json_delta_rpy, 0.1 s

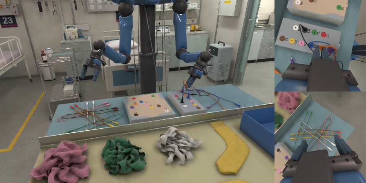R 431 -531 223, 45 -40 -80, -67 -74 0, 94. L 494 128 116, 10 -53 -84, -99 -7 -7, 10. Base. Camera 1573 -434 630, -89 17 -42, 20 98 -3

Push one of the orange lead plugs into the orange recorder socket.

{"left": {"position": {"x": -0.4, "y": 0.0, "z": -7.2}, "rotation": {"roll": -1.1, "pitch": 1.2, "yaw": 0.5}, "grip": 0.01}}
